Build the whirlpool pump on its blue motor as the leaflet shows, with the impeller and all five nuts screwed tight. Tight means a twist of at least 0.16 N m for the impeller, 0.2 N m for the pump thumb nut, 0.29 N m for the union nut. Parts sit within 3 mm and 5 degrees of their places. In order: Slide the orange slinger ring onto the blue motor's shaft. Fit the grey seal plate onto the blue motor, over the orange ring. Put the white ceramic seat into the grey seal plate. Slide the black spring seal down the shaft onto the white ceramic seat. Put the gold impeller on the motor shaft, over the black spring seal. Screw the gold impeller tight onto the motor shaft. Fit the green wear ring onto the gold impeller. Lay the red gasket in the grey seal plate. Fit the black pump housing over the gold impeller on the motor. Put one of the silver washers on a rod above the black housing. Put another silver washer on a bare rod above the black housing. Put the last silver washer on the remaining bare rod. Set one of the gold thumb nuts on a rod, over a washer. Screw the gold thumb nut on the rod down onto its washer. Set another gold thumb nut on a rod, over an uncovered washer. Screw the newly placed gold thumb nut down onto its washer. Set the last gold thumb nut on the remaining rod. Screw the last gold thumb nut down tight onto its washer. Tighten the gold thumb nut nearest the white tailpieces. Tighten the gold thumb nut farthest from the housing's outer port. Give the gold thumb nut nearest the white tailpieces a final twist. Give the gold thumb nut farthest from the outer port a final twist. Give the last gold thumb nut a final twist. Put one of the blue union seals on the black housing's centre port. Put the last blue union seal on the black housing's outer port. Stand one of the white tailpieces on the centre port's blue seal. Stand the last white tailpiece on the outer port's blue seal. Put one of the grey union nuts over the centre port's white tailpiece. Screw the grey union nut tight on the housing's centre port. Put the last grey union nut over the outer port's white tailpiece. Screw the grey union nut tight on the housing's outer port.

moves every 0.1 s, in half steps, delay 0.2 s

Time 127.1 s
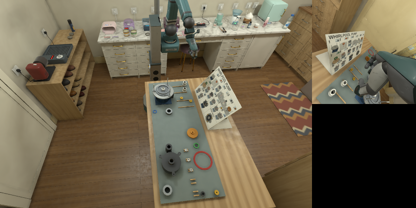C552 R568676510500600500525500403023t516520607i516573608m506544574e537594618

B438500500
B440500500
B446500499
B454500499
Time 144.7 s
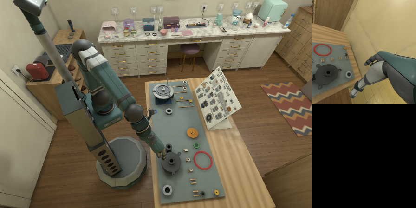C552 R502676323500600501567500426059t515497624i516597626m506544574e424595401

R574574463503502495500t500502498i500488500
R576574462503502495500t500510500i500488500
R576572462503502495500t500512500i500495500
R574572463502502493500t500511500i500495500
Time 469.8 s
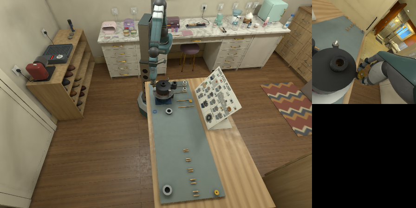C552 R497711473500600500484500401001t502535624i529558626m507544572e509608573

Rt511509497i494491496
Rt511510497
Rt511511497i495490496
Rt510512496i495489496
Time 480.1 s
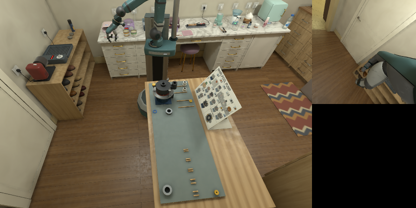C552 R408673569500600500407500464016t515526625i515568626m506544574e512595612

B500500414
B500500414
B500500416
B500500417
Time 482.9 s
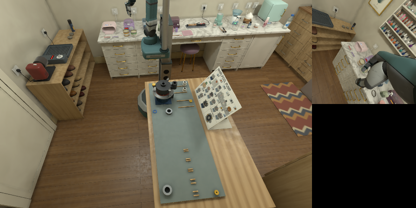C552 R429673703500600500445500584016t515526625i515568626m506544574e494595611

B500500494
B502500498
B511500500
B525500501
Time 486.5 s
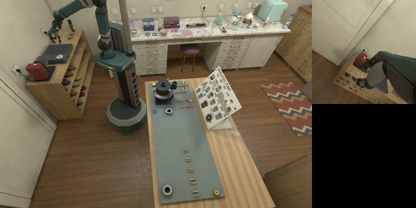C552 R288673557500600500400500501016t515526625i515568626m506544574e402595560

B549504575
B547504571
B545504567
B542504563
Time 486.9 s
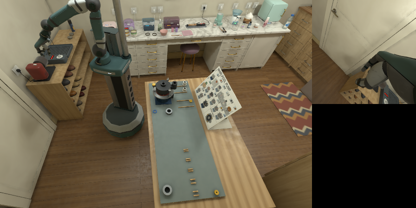C552 R287673511500600500403500477016t515526625i515568626m506544574e396595541

B539503558
B536503552
B533503548
B529502541
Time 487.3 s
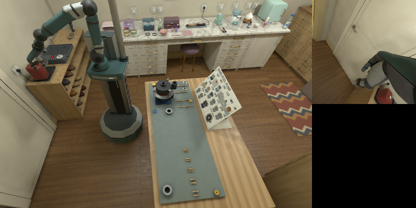C552 R294673473500600500409500458016t515526625i515568626m506544574e396595524

B525502533
B521502528
B518501523
R499500501 B514501517
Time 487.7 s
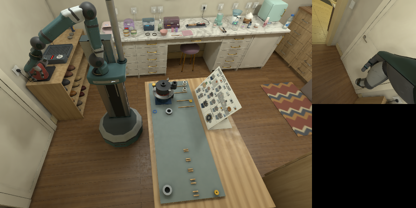C552 R305673447500600500416500445016t515526625i515568626m506544574e397595513

R499500501 B510501512
B505501508
hold
hold
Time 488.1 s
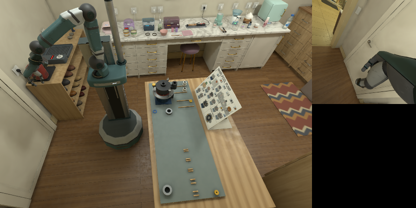C552 R310673437500600500420500440016t515526625i515568626m506544574e398595507

B501500500
B506500500
B513500500
B521500498
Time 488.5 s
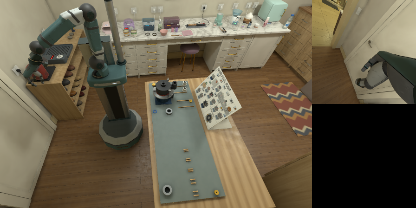C552 R310673436500600500420500440016t515526625i515568626m506544574e399595506

B528500495
B536499493
B543499492
B549499493
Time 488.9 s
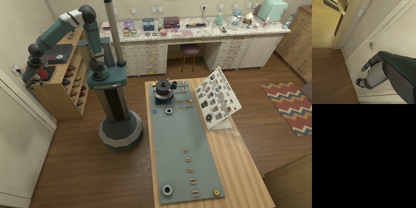C552 R313673426500600500421500439016t515526625i515568626m506544574e400595498

B554499494
B560498495
B564498496
B567498498
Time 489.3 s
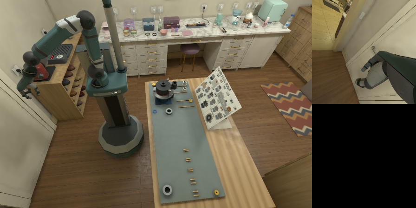C552 R316673406500600500420500439016t515526625i515568626m506544574e404595477

B569498499
B570499500
B571499502
B570499501
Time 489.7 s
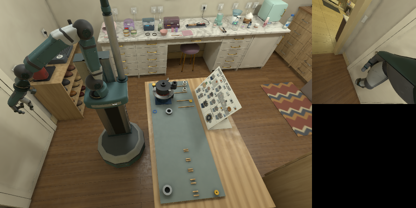C552 R320673378500600500420500440016t515526625i515568626m506544574e408595449

B569499501
B566499502
B564499503
B559499503
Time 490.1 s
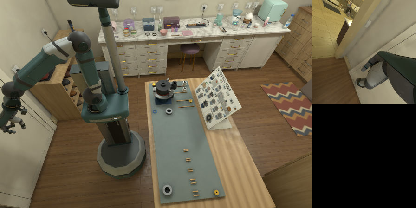C552 R324673348500600500420500440016t515526625i515568626m506544574e413595418

B554499502
B548499502
B542500503
B536500503
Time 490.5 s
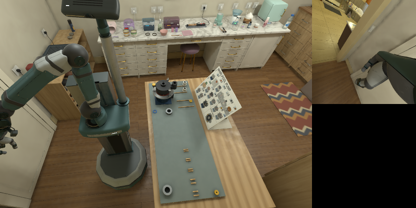C552 R329673322500600500420500440016t515526625i515568626m506544574e417595392

B528500500
B520500499
B512500500
hold
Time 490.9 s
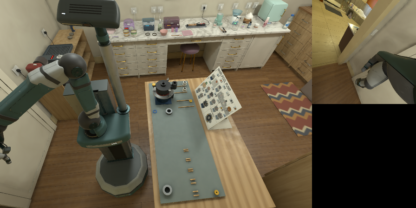C552 R331673305500600500420500440016t515526625i515568626m506544574e420595377

hold
hold
hold
hold
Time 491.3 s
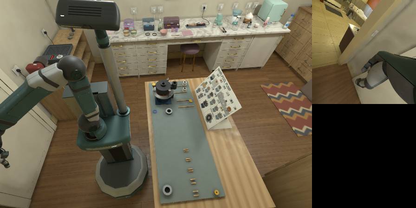C552 R332673302500600500420500440016t515526625i515568626m506544574e420595374

R519500483500492500500t500496500i500504500 B500500500
R543502464500484500500
R564502446500476500500
R576502432500472500500
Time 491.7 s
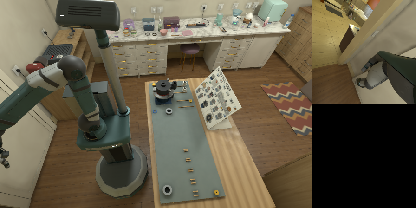C552 R332673302500600500421500439016t515525625i515568626m506544574e420595374

R584502426499470499500
R589502423499468499500
R592504423499468499500
R595504426499468499500
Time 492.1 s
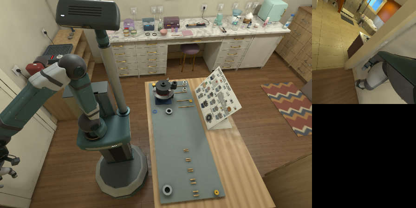C552 R348674289500600501435500424022t515522625i516572626m506544574e419595377

R599506434499468499500
R605506441499468499500
R612508451499468499500
R613510461499468499500
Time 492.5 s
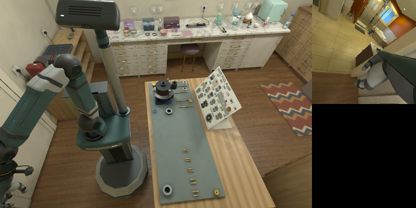C552 R367675274499600501455500410022t515522625i516572626m506544574e415594376

R616510471499470499500
R619512480500470497500
R620512487500468497500
R621514489499468499500
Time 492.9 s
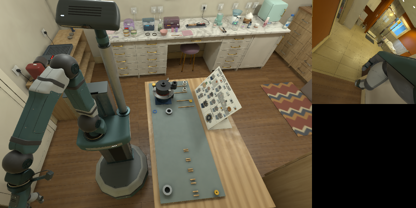C552 R386677267499600500475500403022t515522625i516572626m506544574e412594376

R621514491499468499500
R621516497500470497500
R620518506500470497500
R620520511500470497500
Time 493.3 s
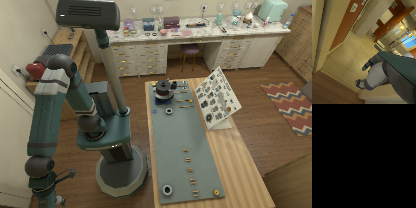C552 R413680264499600500501500400022t515522625i516572626m506544574e410594374

R618520515500470497500
R616522522499470499500
R616524528499470499500
R616526531501470499500
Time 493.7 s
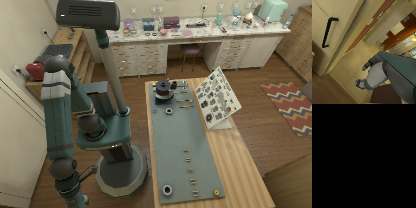C552 R436684265499600500523500403022t515522625i516572626m506544574e408594370

R614528532501470499500
R613526531500472497500
R613528531500474497500
R613530531500474497500
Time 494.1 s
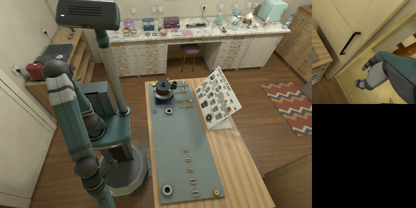C552 R459689271499600500545501410022t515522625i516572626m506544574e410594365

R613534531501474499500
R612534529500476497500
R609536529500478497500
R607536528500478497500
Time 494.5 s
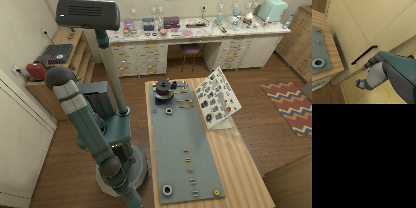C552 R482696276499600500561501421022t515522625i516572626m506544574e417595356

R609538526499480499500
R609538526499480499500
R606538526501482499500
R606538523501484499500
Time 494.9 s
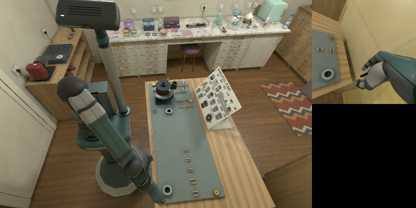C552 R502702281499600500572500430022t515522625i516572626m506544574e430598347

R606540523500484497500
R606542520499486499500
R605542519499486499500
R604542515499488499500
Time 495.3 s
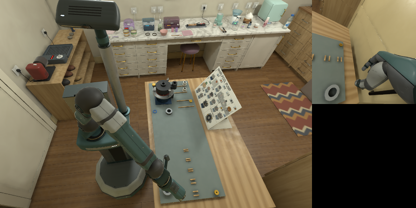C552 R524711285499600500580501441022t515522625i516572626m506544574e445606340

R604542512500490497500
R604544509500490497500
R603544507499490499500
R602546506499492499500
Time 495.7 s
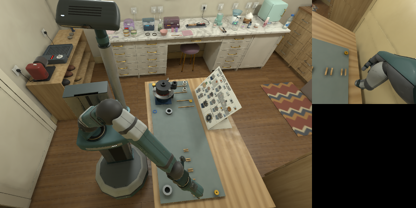C552 R549721288499600500586501450022t515522625i516572626m506544574e460617336

R602548506500492497500
R600550504500494497500
R589554504500494497500
R575558503499494499500
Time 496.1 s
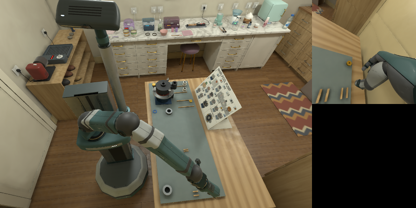C552 R571731290499600500590501456022t515522625i516572626m506544574e475635333

R548552503
R520542501
R504522499
hold
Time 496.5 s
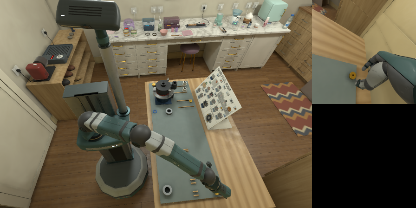C552 R587742290499600500591501459022t515522625i516572626m506544574e485657332

R500500500
hold
hold
hold
hold
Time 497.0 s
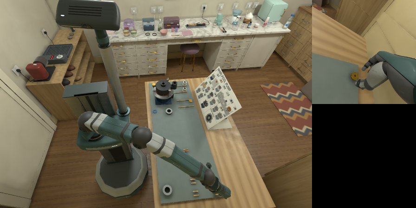C552 R588745290500600500591500459022t515522625i516572626m506544574e485659332

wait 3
R502512506
R504524510500498500500
R504526510
R502524506
R500520503
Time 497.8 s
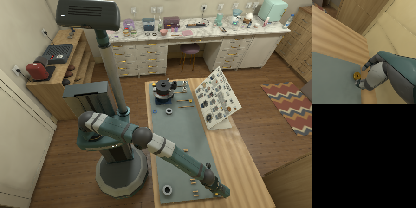C552 R588749292500600500592500460022t515522625i516572626m506544574e486661332

R499516501
R499510501
hold
R500500500
